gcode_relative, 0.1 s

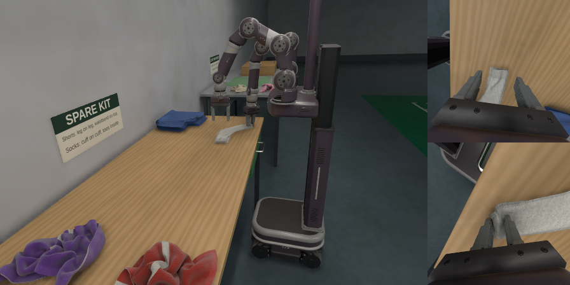R 286 -155 815, 5 5 -100, 68 73 7, 28. L 385 200 961, 1 0 -100, 99 13 0, 70. Base. Camera -15 1561 1401, 29 -88 -38, -95 -29 -5

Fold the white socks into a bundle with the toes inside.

T1 G91 G1 X1.0 Y1.1 Z0.0 A0.0 B0.0 C0.0 S21.6
